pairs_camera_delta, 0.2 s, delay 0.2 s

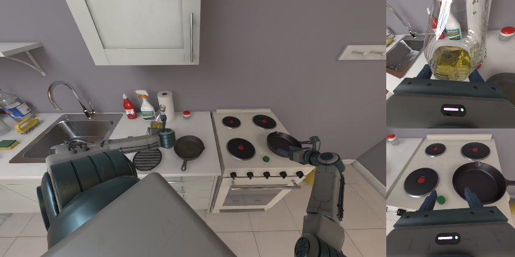R 515 116 750, -19 -12 97, 97 -16 17, 69. L -211 6 779, -47 -19 86, 88 4 48, 75. Head 44 42. Camera 726, 0 -74 -67

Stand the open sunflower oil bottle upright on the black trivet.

R: position x=+0 y=+0 z=+0 | L: position x=-32 y=+50 z=-13 rotation rx=+4.9 ry=+0.8 rz=-19.8 grip=-6
